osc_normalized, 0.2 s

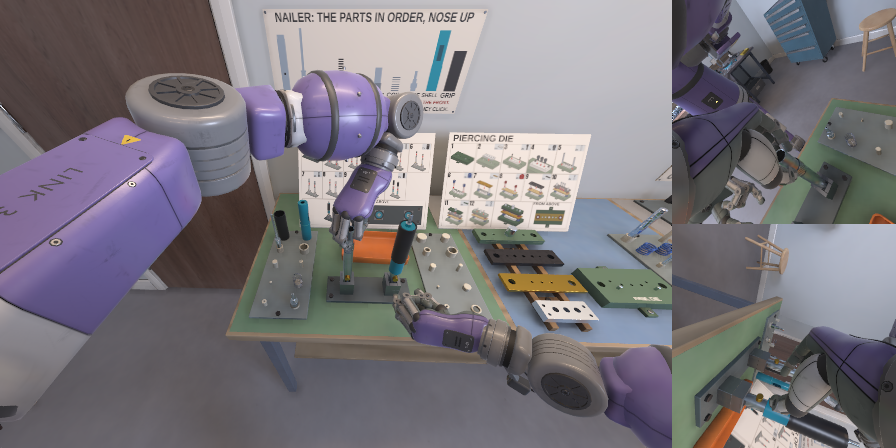R 434 -89 885, 87 37 -34, -39 92 0, 18, tips 15 24 124, 15 70 126, 6 44 74, -10 40 66. L 492 42 984, -1 0 -100, 92 -40 -1, 22, tips 15 -28 125, 24 -66 125, 6 -65 125, -10 -40 66. Base. Head 10 42. Camera 176 15 1296, 73 13 -67, 17 -99 0

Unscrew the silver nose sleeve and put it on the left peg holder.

[0.000, 0.000, 0.000, 0.000, 0.000, 0.000, 0.63, 0.000, 0.000, 0.000, 0.000, 0.000, 0.000, 0.000, 0.000, 0.000, 0.000, 0.000, 0.000, 0.002, -0.001, 0.000, 0.000, 0.000, 0.000, 0.57, -0.001, -0.020, -0.003, 0.000, 0.013, 0.000, 0.000, 0.013, 0.000, 0.000, 0.000, 0.000, 0.000, 0.000, 0.000, 0.000, 0.000]
